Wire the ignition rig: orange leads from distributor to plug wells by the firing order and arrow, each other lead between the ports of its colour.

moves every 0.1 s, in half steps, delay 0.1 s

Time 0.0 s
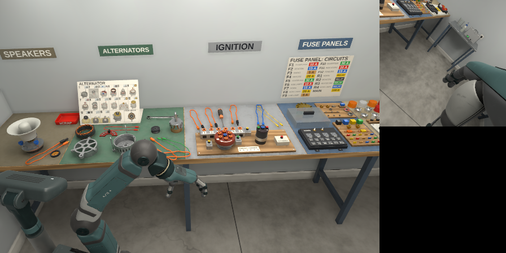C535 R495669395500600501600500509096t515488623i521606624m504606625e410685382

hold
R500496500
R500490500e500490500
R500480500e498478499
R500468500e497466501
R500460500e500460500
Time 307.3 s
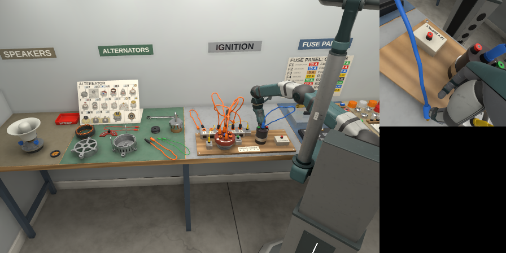C535 R611739590511592537506536407011t515528624i515566626m507544574e635647523

hold
R499502502
R500512509
R504524515500502500500
R504528515500504500500
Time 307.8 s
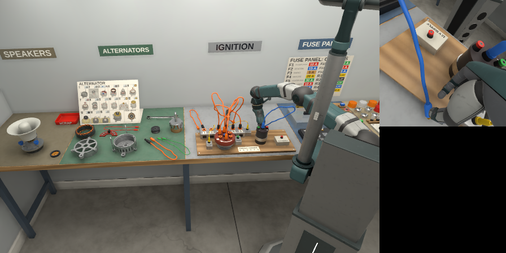C535 R611741591512592537506536407011t515528624i515566626m507544574e635650523

R503524512
R503518508
R501514507
R500508504
hold
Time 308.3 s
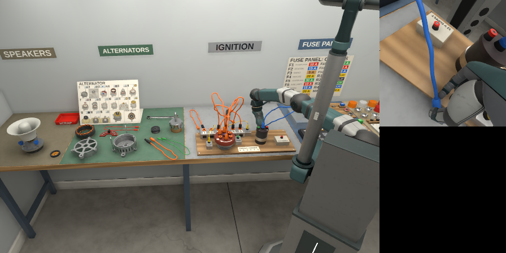C535 R611746594512592537504536407011t515528624i515564625m507544574e635660524

hold
Ri500502500
hold
hold
hold
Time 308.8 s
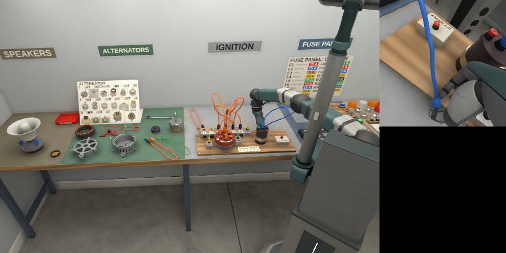C535 R611746594512592537504536407011t515528624i516564625m507544574e635661524

Rt500504500i500498501
hold
Rt500504500i500497500
Rt500504500i500495500
R500504500
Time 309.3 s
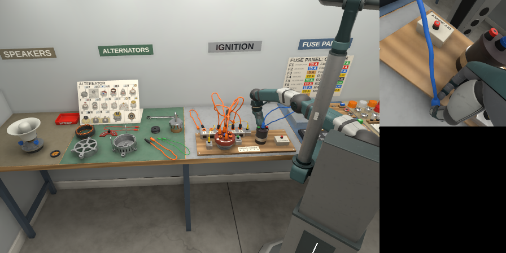C535 R612747594512592537504536407005t515532624i516561625m507544574e635661524

Rt499500500i500501500
Rt501513496i502489496m500500498
Rt502525490i504478490m500500497
Rt504532485i506471485
Rt502523491i503479490m500500497
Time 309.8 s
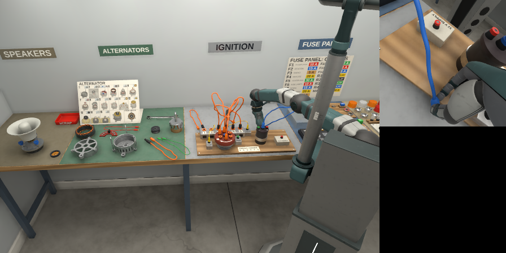C535 R612747594512592537504536407001t516535624i517558625m507544572e635661524

Rt501515495i501484494m500500497
Rt501512496i501487495m500500497
Rt502516494i498484493m500500497
Rt503519493i502480492m500500497
Rt503522491i503478490m500500497
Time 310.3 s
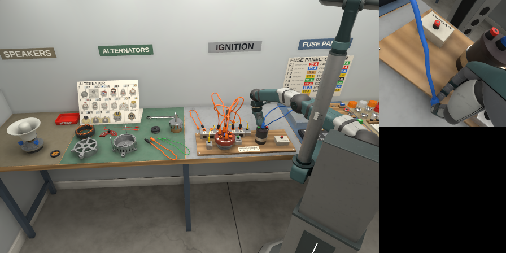C535 R612747594512592537504537407001t515535624i516558625m507544568e635661524

Rt503520492i504480491m500500497
Rt503522491i504478490m500500497
Rt503525489i499475487
Rt504528487i501472485m500501498
Rt505529487
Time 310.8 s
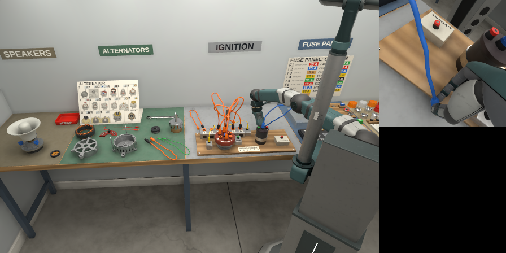C535 R612747594512592537504537407000t515536623i516558625m507544564e635660524

Rt505526488i505474487
Rt505529486i505471485
hold
Rt504526488i505474487
R502500505504504502500t504525489i504475488
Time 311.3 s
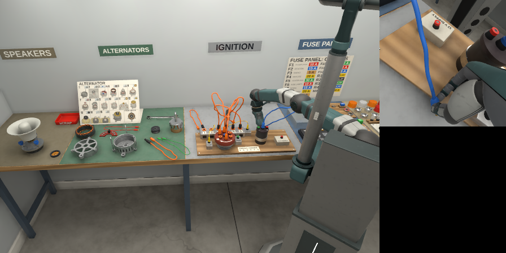C535 R611747594512592537504536407000t516536623i516558625m507545563e635661524

R508496515508508502500t504522491i504478490
R513496524513510504500t504519493i503481492
R513500528515512505500t503511496i501488495m500500499
R510502525513512504500t502506498i501493498
hold
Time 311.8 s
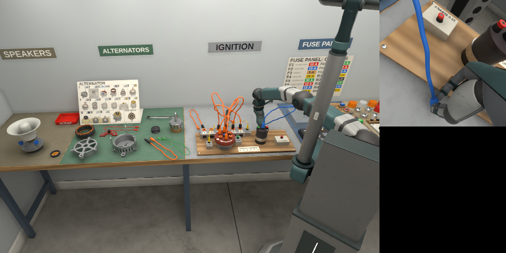C535 R614747599513589545495545411001t516535624i517558625m507545562e637657525

Ri500493498
Rm500500501
Ri501493498
Rt501506499
hold
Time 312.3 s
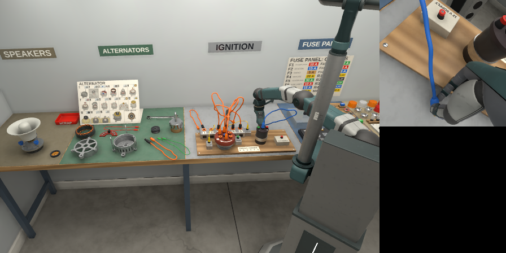C535 R614747600513588546494547412002t517535624i516559625m507545563e638656525

hold
Rt501508498
hold
hold
hold
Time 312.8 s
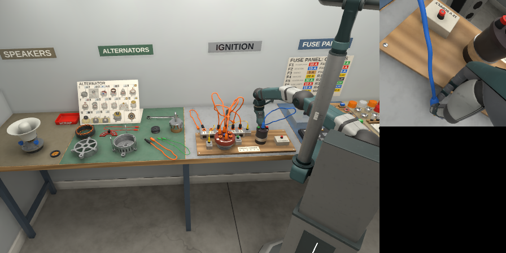C535 R614747600513588546494547412002t517535624i516559625m507545563e638656525

hold
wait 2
Rt500504499i500495499
Rt500501500i500499500
Rt500498500i500502500
Rt500496500i500504500
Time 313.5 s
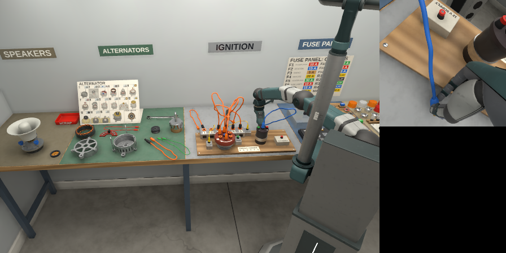C535 R614747600513588546494547412003t516534624i516559626m507545563e638656525

Rt500494500i500506500m500500502
Rt499495500
Rm500499507
Rm500499504
Rm499499507
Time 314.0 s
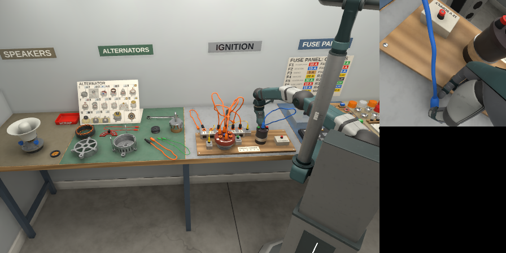C535 R614747600513588546494547412012t516528624i516565626m507544565e638656525

Rm499500505
Rm499500505
Rm500500502
Rm500500502
R502502501502502501500
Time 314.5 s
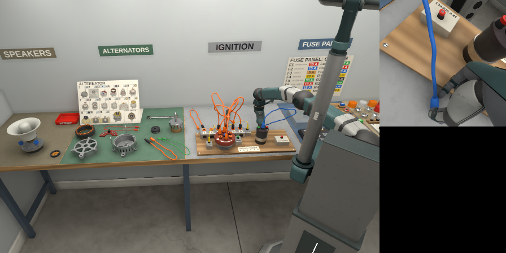C535 R614747600513588546494547412012t516528624i516566626m506543573e638656525

R504504500505504503500
R505506498508506502500
R504506497506506501500
R503504499504506502500i499500500
R503504499i499501500
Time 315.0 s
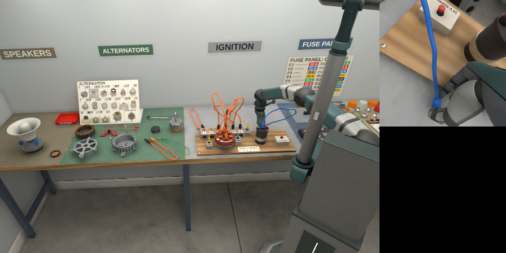C535 R615748600514586550489551415011t516528624i516565625m506543574e638652525

R503504499502500501500
R500504500
Ri500503500
Rt499505500i500496500
hold
Rt500505500
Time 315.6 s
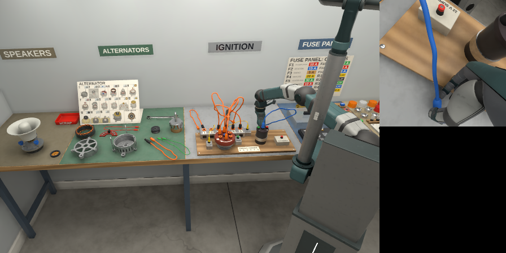C535 R615748600515585550488552415010t515528624i515563625m506543574e638651525

Rt500505500i500496500
Rt500503499
Rt502515495i503485495m500500498
Rt503526489i505474488m500500497
Rt503531485i506469483
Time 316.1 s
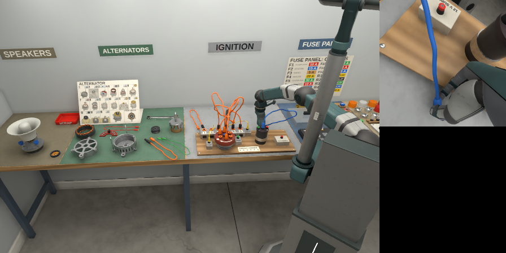C535 R615748600514585550488552415004t515533624i516560626m506543574e638651525

Ri505470484m500500497
Rt504531486i506470484m500500497
Rm500500497
Rm500500497
hold
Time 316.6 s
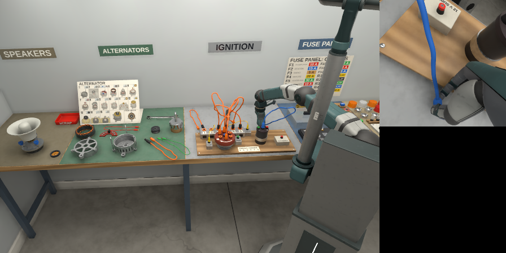C535 R615748600514585550488552415002t515534624i516558625m506544569e638651525

Rm500500497
hold
Rm500500497
R502492501500504500500
R508468502504510500500m500500497
